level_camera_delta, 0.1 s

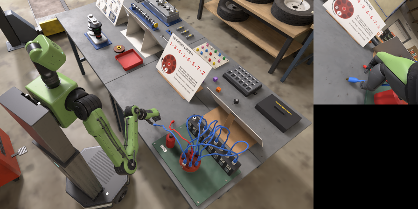R -9 1207 743, 24 97 -9, 81 -15 56, 16, tips 15 25 124, 15 68 125, 6 43 74, -10 40 66. Base. Camera 2113, 0 81 58, 100 0 0

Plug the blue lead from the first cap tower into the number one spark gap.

R499521499504499503499t500500500i500499500m500500500r500500500 B500500500
